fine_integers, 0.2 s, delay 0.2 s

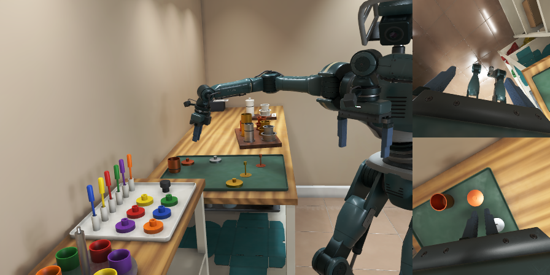R 414 -670 121, 17 -23 -96, -82 -58 -1, 16. L 391 143 252, 0 0 -100, 0 -100 0, 110. Base. Camera 1172 691 536, -49 -83 -26, -85 53 -7
41432,-66985,12102,26552,-13734,3910,1560,39128,14304,25159,31414,10,-2,11000,0,0,0

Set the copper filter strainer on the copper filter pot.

51246,-65069,11286,26733,-12922,4687,1560,39131,14303,25168,31410,9,-8,11000,-8,-4,1
